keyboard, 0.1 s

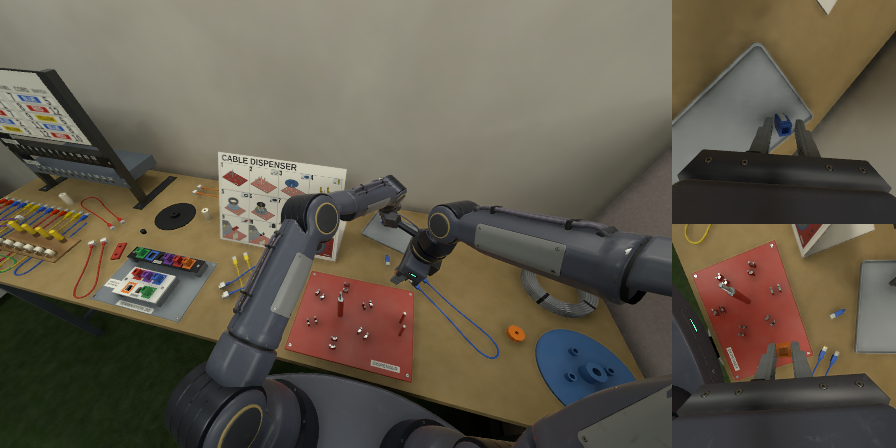R 149 523 321, -24 96 13, 47 0 88, 20. L 177 660 644, 9 91 40, -25 -37 90, 31. Base. Camera 691, 0 73 68, 100 0 0

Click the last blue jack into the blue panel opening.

R> x20 L> x31
